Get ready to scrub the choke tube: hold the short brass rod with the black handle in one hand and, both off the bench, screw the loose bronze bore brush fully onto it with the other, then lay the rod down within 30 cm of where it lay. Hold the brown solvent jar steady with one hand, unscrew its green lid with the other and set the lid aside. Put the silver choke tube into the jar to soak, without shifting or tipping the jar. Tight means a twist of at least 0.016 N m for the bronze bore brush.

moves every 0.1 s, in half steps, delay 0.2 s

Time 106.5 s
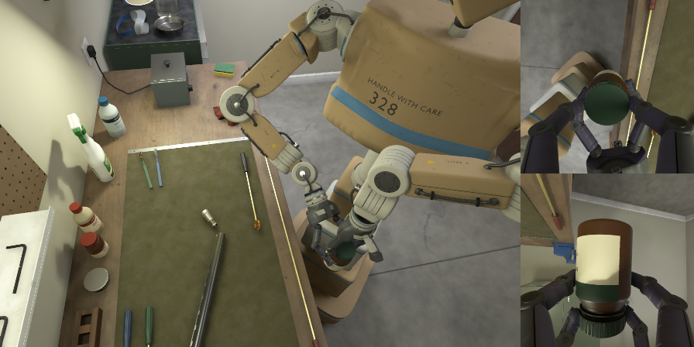C554 R563691328541541418589500545054t500460646i500531645e492634409 L562679327502600498413500450046t500531646i500469646e608587315

L504496500496390504500e500498500
L504496500496388504500e500498500
L504496500496388504500e500500500
L506496500498388502500e500500500
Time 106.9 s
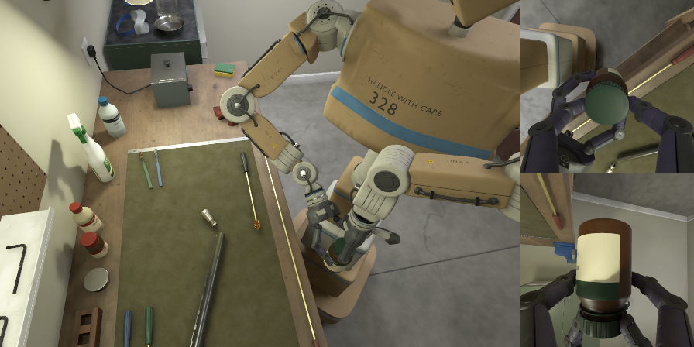C554 R563691327540541418590500544054t500460646i500531646e492635409 L562679328502600498479498402046t500531646i500469646e608587315

L506496498498388502500e500502500
L504496498496388502500e500500500
L506496500496388502500e500500500
L506496500496390502500e500500500
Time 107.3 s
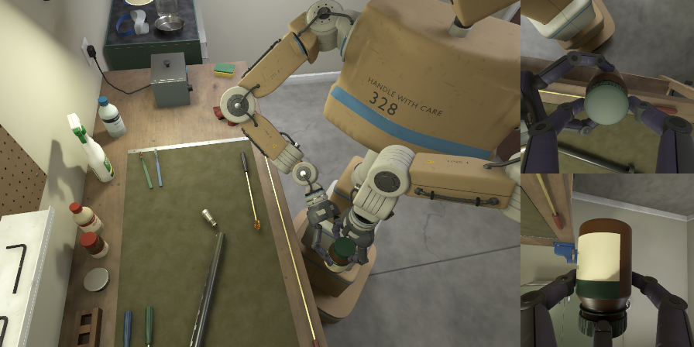C554 R563691328540541418590500544054t500460646i500531646e492635409 L562679327502600498559497419046t500531646i500468646e608587315

L506496500496390502500e498500502
L506496500498388502500e498500502
L504496500498388502500e500498500
L504496500498396502500
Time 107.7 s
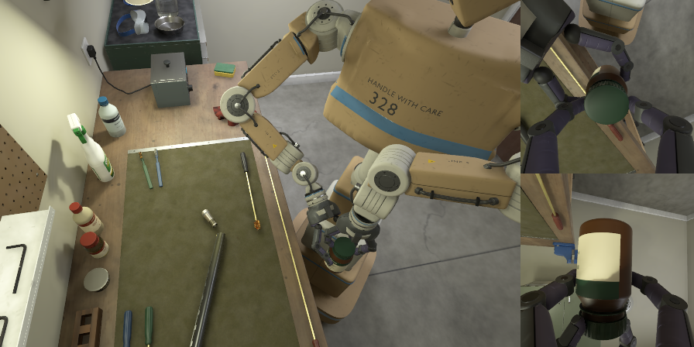C554 R562691328540541418590499544054t500460646i500531646e492635409 L562678327502600498600498490046t500531646i500468646e608587315

L504494502498432502500
L504494502498474502500
L504494502
L504494500500500500500
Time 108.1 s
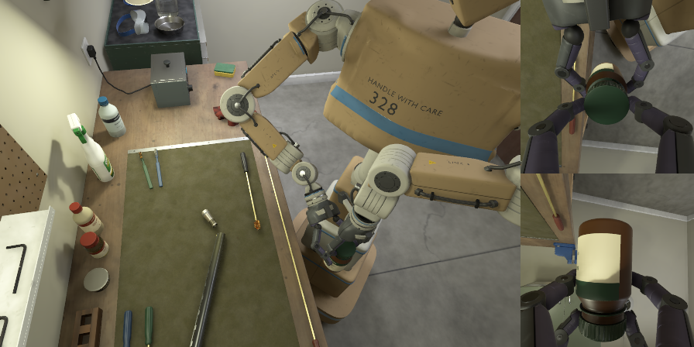C554 R562691328540541418590500544054t500460646i500531646e492635409 L562678327501600497592500540046t500531646i500468646e608588314

L502494500
hold
hold
hold
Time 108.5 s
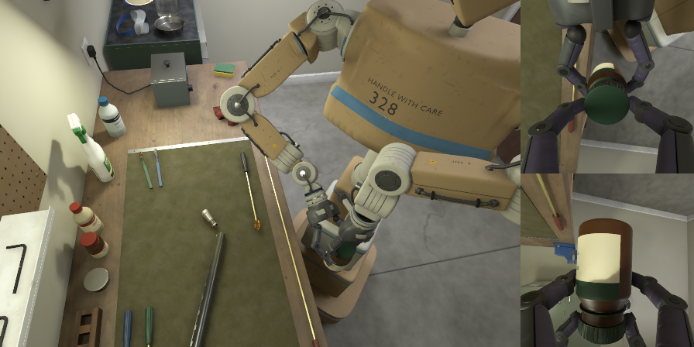C554 R562691328540541418590499544054t500460646i500531646e492635409 L562677327502600497591500540046t500531646i500469646e608588315

L504488502t500471490i500541482e500488502
L504476502t500477493i500534488e502472504
R504496502 L504462504t500480495i500529491e502464506
L504454504t500483496i500525493e504464506
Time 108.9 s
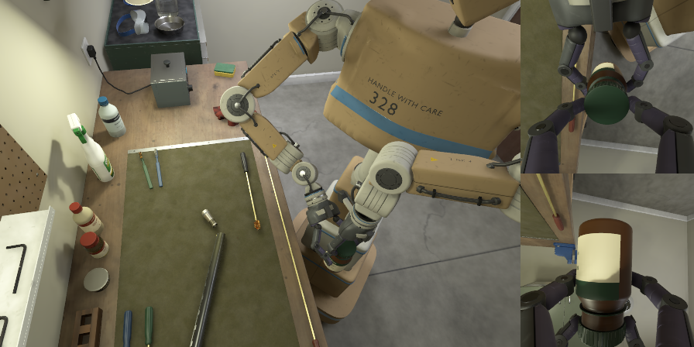C554 R562691328540541418590499544054t500460646i500531646e492635409 L562675327501600497592500540046t500531646i500468647e608585315

L504460502t500485497i500522494
L504472502t500486497i500520495
L504484502t500487497i500518495
Lt500487497i500517496
